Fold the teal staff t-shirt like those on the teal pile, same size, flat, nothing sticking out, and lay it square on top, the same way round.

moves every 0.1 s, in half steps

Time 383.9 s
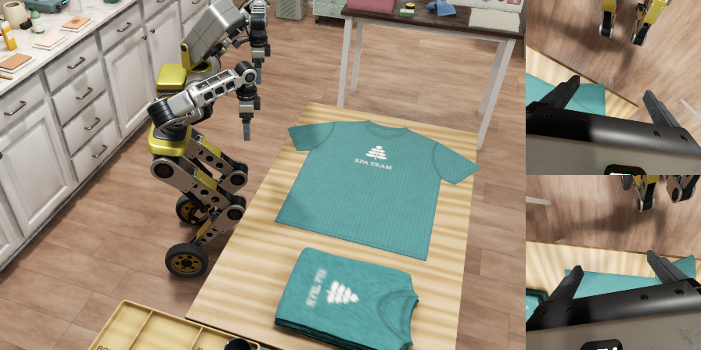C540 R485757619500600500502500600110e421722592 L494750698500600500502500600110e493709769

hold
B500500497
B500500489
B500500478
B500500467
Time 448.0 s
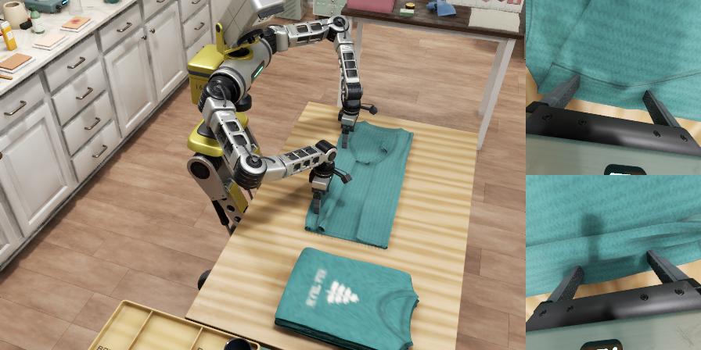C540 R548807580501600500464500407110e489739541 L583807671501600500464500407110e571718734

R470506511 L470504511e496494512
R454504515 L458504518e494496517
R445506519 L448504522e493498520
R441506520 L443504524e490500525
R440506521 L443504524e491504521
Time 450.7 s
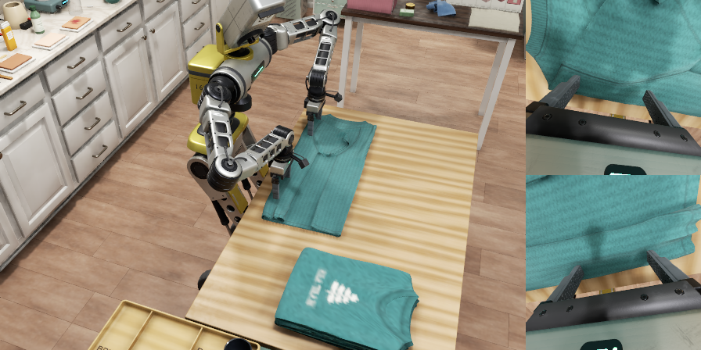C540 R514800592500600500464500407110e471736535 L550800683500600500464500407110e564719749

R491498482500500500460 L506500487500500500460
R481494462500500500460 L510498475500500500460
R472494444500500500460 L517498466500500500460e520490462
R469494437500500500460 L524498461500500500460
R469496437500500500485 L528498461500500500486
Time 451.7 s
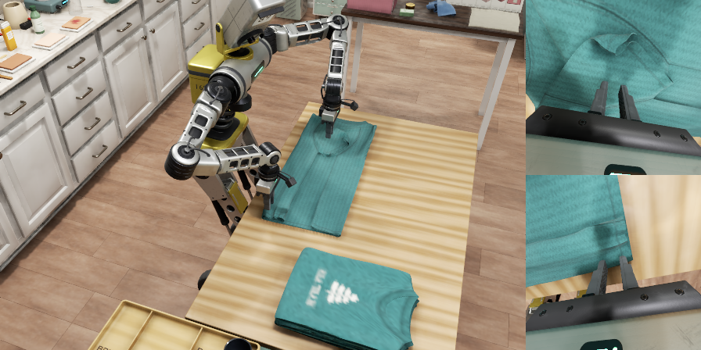C540 R502800567500600500464500407022e442724534 L564801668500600500464500407020e571718735

R490532480 L535522491
R496532489 L526522496
R506520493 L523514498
R514508492 L525506499
R522500491 L531500497
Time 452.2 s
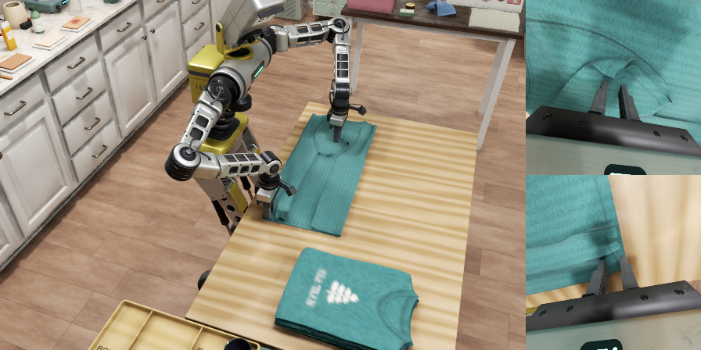C540 R504806564500600500464500407022e442725534 L572805667500600500464500407020e571720733

R528500489 L537500496
R532500488 L542500497e504496494
R532500488 L542500497e502494489
R532500488 L541500495
R532500488500500500497 L541500495
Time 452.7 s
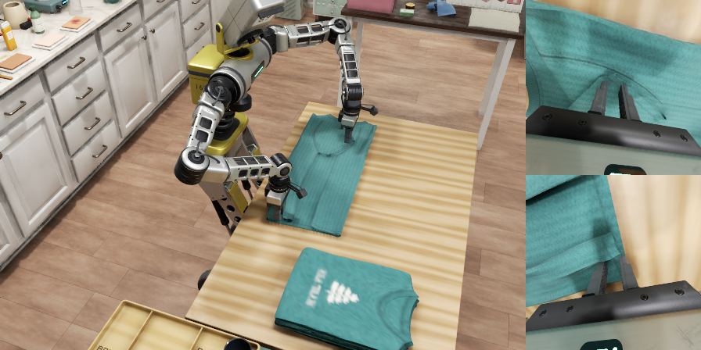C540 R512806561500600500464500407022e448728533 L583805666500600500464500407020e572719731

R532500488500500500509 L544500496
R530500489e525502497 L542500497
R530500489e527502498 L542500497
R532500488e527502498 L539500496
R524502491e519504499 L531500497
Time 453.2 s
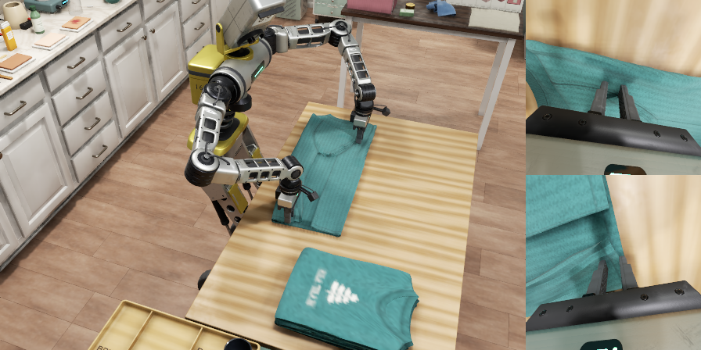C540 R520806558500600500464500407021e455729533 L594805665500600500464500407020e573720728

R519498493 L525498497
R518486495 L525484497
R524472495 L530470495
R531456497500494500500 L539454489500494500500
R537442503500488500500 L540444482500488500500
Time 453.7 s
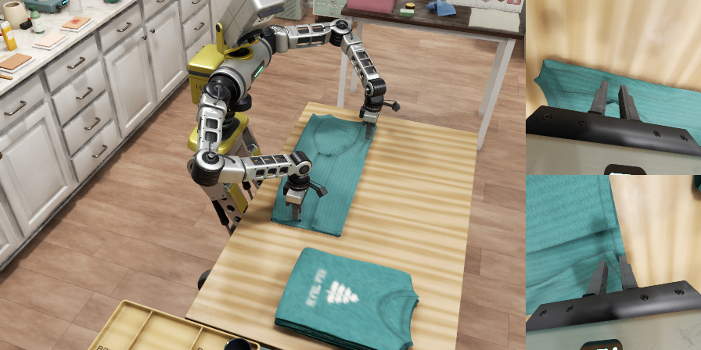C540 R527798557500600500467500406021e460729533 L602797663499600500467500406020e574718725

R540434510500482500500 L539438474500482500500
R539432517500480500500 L535440467500480500500
R535430525500478500500 L528440457500478500500
R534430532500478500500 L522444451499478498500
R527444530500482500500 L513456456499482498500
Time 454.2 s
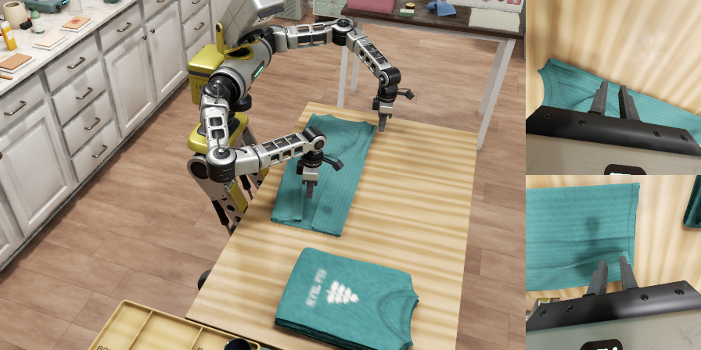C540 R537780563500600500486500401021e470726533 L610781653500600500486500401020e575713716

R518460523500488500500 L507470469500488500500
R507480512 L504484483
hold
R500500500 L500500500
hold
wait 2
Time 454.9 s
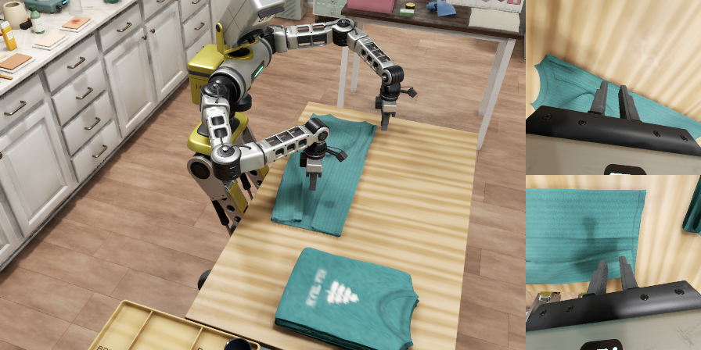C540 R538776565500600500489500401021e473725533 L611778650500600500489500401020e575711711

B500500497
B500500488
B500500475
L499500496 B500500462
R497500499 B500500451
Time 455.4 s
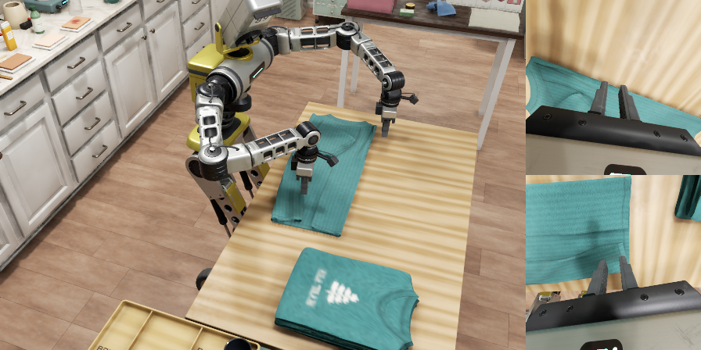C540 R529776559500600500481500402021e464725533 L609778637500600500481499402020e578712704

B500500441
B500500434
L499500498 B500500428
B500500425
R497500499 B500500424
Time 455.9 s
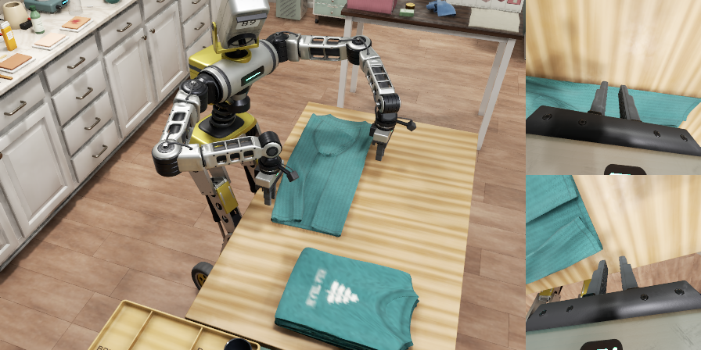C540 R500776547500600500456500410021e432725539 L597778601499600500456500410020e584712675

B500500426
R500500500 B500500430
B500500437
B500500445
B500500455
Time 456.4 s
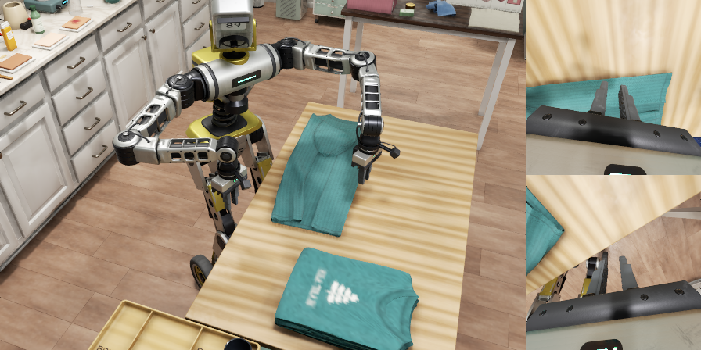C540 R471776543500600500436500423021e402725552 L579778572500600500436500423020e584712645

B500500467
R503500501 L503500501 B500500480
hold
L503500503
R502500499
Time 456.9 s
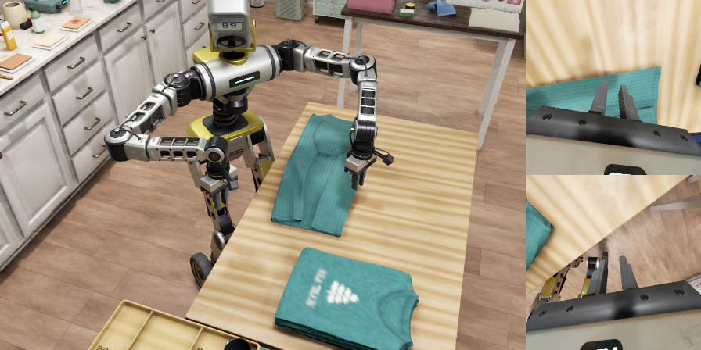C540 R466776543500600500432500427021e395725556 L575778567500600500432500427020e582712638

hold
hold
hold
R505500502500500500514 L497500499500500500516
R526500511500496500500 L488500490500496500500
R552502523500492500500 L474502478500492500500
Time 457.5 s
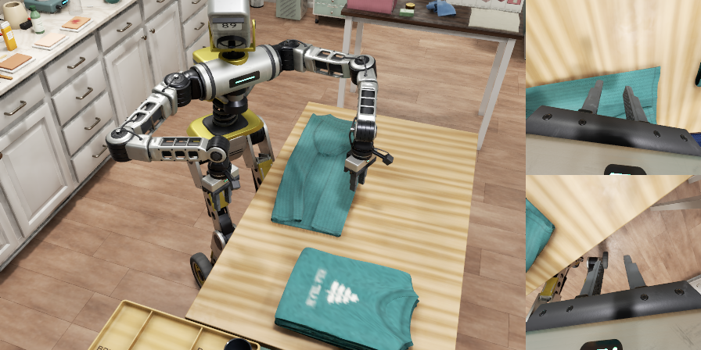C540 R468776544500600500433500426035e397725555 L574778567500600500433499426036e582712637

R579506532500490500500 L462506468500490500500
R594510539500488500500 L455508462500488500500
R596514543500486500500 L454512460500486500500
R590516538500484500500 L455514462500484500500
R580520536500484500500 L459518466500484500500
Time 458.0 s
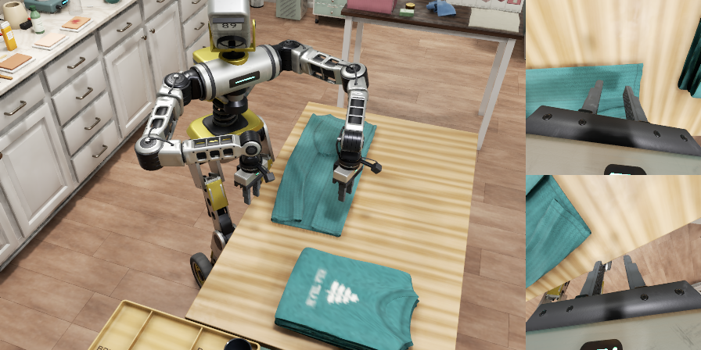C540 R491779554499600500442500418035e420729549 L562781557500600500442500418036e573714627

R572524532499486498500 L465522471500486500500
R564528527499486498500 L470524473499486498500
R556532523499486498500 L474526476499486498500
R547534521500484500500 L478530481500486500500
R539536517500484500500 L482532486500486500500
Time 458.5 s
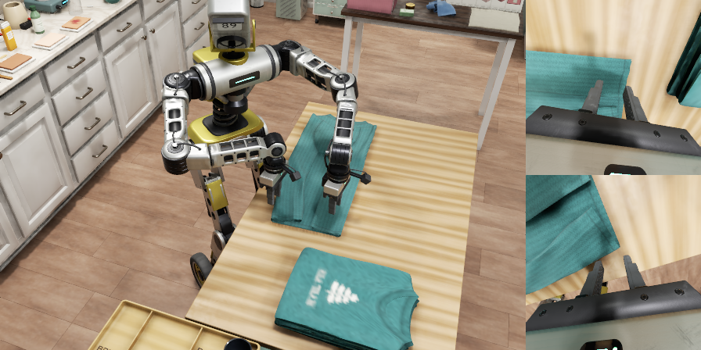C540 R508787561499600500454500411035e437733550 L554787550500600500454500411036e564719620

R528538511499486498500 L487534488500484500500
R518542508499486498500 L490536491500486500500
R510548505500490500500 L494546496500490500500
R503554503500494500500 L499552498
R500550500 L502550499500498500500
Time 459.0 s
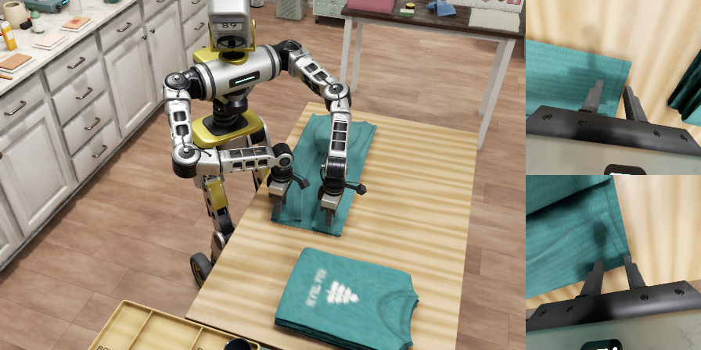C540 R513799563499600500464500407035e442739552 L552799548500600501463500407036e559726617

R499540498 L500540500
R500530500 L500530500
R501522502 L500524500
R500516500 L500516500
R499510498 L500510500
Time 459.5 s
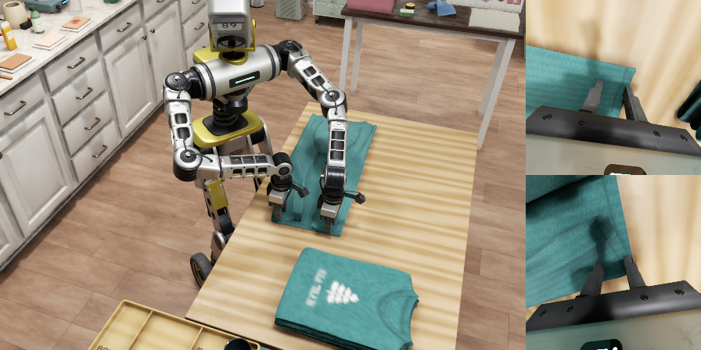C540 R513807563500600500464500407035e442742553 L552807548500600501464500407036e557731616

R500506500 L500506500
hold
L500504500500500500500
hold
hold
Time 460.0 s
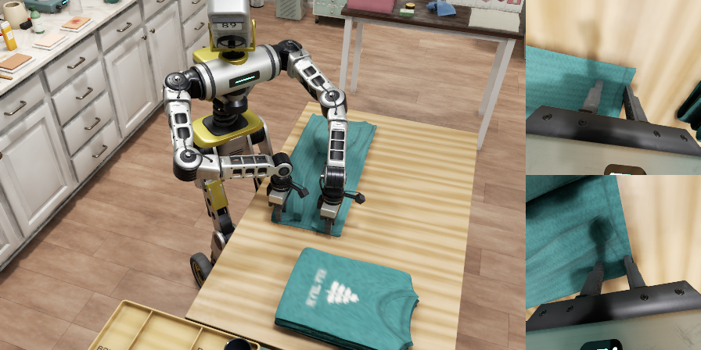C540 R513807563500600499464499407035e442742553 L552807548500600500464500407036e557731616

R500504500502500499497 L500504500500500500497
hold
R500506500500500500497 L501504502500500500497
hold
R500504500501500502497 L501504502502500499497
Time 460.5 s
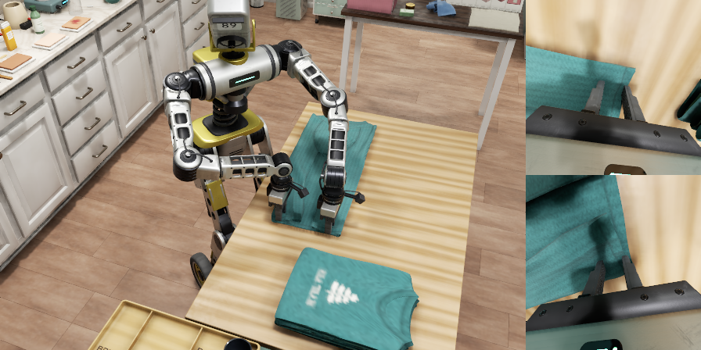C540 R513807563500600499464499407028e442742553 L552807548500600499464499407028e558731617

hold
R498504501502500499497 L500506500500500500497
hold
R500506500500500500497 L501504502502500499497
hold
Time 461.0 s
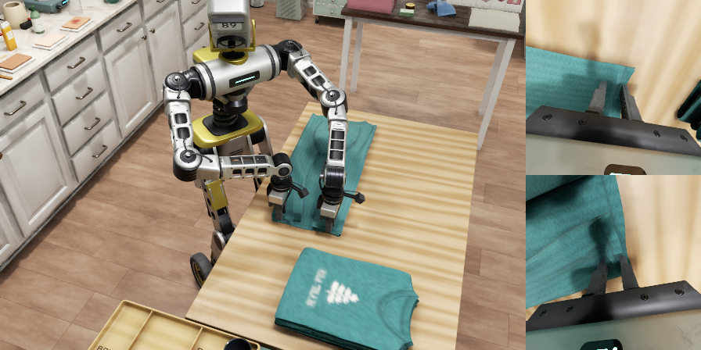C540 R513807563500600499464500407023e442742553 L552807548501600500464500407024e557731617

R500504500500500500497 L500506500501500502497
hold
R498504501503500501497 L501506502500498500497
hold
R500506500500500500497 L500506500502500499497
